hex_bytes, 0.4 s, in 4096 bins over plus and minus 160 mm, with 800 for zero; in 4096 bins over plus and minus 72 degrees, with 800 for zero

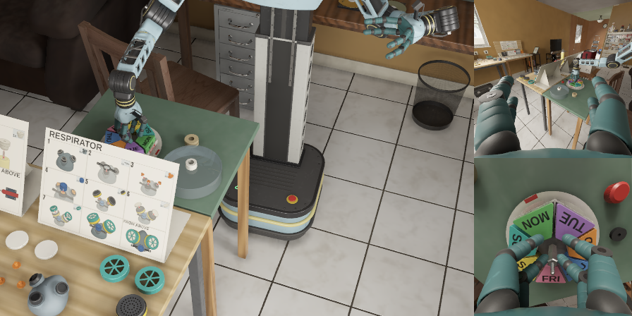R -353 1380 1469, 0 100 0, -69 0 -73, 26, tips 19 -21 131, 19 21 131, -19 13 133, -19 -14 133. L 406 1010 1475, -94 7 -33, -33 2 94, 112, tips 19 66 131, 19 -66 131, -19 -66 131, -19 66 131. Base. Camera 1451, 0 71 70, 100 0 0

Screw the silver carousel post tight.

7A38BF8038057F8D8FC578008008008008008008008008008008008007FE7FA803800800800000800800800800800800800800800800800800800800800
